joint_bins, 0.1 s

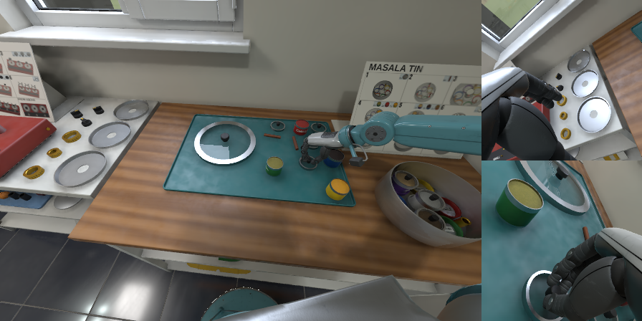R joints 109 73 -124 106 90 -25 -8, 502 -328 30, 3 3 -100, 80 60 4, 8, tips 15 34 124, 24 58 125, 7 57 125. L joints 35 105 18 112 106 -89 26, 387 415 398, 0 0 -100, -100 0 0, 96, tips 15 12 123, 21 -106 124, 4 -106 125. Torso joints 245. Base. Head -11 50. Camera 169 -15 494, 62 -13 -77, -20 -98 0

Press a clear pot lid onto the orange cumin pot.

128 128 128 128 128 127 128 0 128 129 128 128 128 128 128 128 128 128 128 128 128 128 128 128 255 128 128 128 128 128 128 128 128 128 128 128 128 128 128 128
